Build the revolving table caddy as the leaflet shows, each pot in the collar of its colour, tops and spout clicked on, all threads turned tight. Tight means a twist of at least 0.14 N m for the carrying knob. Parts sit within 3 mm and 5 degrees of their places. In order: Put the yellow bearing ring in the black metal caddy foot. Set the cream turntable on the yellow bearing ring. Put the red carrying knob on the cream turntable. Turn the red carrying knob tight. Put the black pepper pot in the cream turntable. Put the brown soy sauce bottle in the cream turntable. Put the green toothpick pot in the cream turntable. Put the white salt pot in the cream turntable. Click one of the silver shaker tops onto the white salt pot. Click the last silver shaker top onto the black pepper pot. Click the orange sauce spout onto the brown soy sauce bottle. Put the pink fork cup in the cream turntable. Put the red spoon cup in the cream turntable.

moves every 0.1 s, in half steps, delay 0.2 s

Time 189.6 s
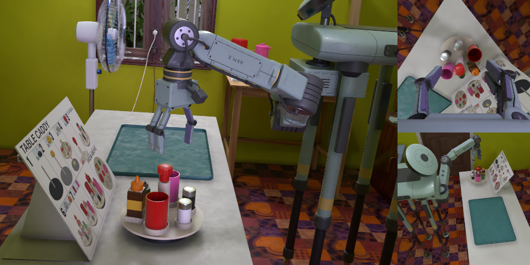C517 R494578500499600499430499428090e574551529

hold
hold
hold
hold
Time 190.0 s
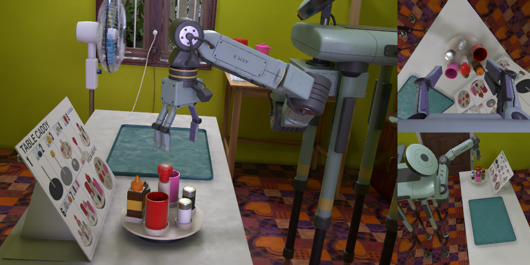C517 R495578502500600500430500428090e575551529

hold
hold
hold
hold
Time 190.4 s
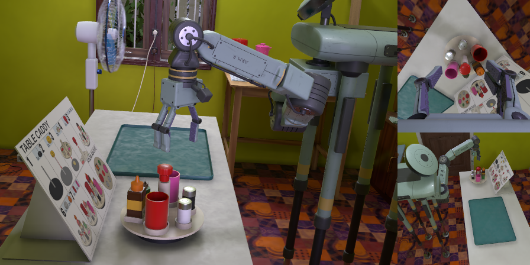C517 R495578502500600500430500428090e575551529

hold
hold
hold
hold
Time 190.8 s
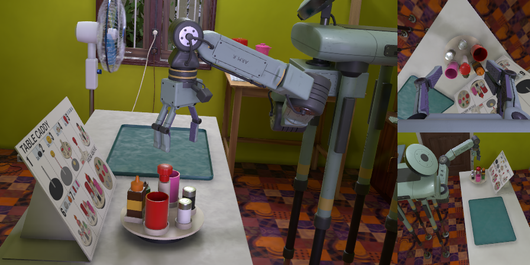C517 R495578502500600500430500428090e575551529

done
